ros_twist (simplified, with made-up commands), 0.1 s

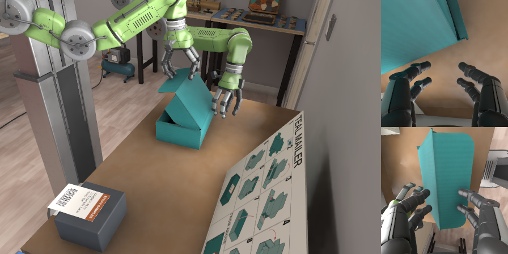R 419 19 202, 17 0 -99, -98 -5 -17, 54, tips 19 -35 146, 18 35 146, -18 34 147, -18 -35 146. L 579 77 60, 1 -25 -97, 39 89 -23, 54, tips 19 35 146, 18 -35 146, -18 -35 146, -18 35 147. Base. Camera 709 -793 593, -24 78 -58, 94 33 6

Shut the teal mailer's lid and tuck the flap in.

right_twist: {linear: {x: -0.092, y: -0.008, z: -0.134}, angular: {x: 0.05, y: -0.88, z: -0.01}}
right_gripper: {position: 0.054}
right_thumb: {thumb_x: 0.000, thumb_y: 0.000, thumb_z: 0.000}
right_index: {index_x: 0.000, index_y: 0.000, index_z: 0.000}
right_middle: {middle_x: 0.000, middle_y: 0.000, middle_z: 0.000}
right_ring: {ring_x: 0.000, ring_y: 0.000, ring_z: 0.000}
left_twist: {linear: {x: -0.015, y: 0.001, z: -0.003}, angular: {x: 0.00, y: 0.00, z: 0.00}}
left_gripper: {position: 0.054}
left_thumb: {thumb_x: 0.000, thumb_y: 0.000, thumb_z: 0.000}
left_index: {index_x: 0.000, index_y: 0.000, index_z: 0.000}
left_middle: {middle_x: 0.000, middle_y: 0.000, middle_z: 0.000}
left_ring: {ring_x: 0.000, ring_y: 0.000, ring_z: 0.000}
cmd_vel: {linear: {x: 0.000, y: 0.000}, angular: {z: 0.00}}
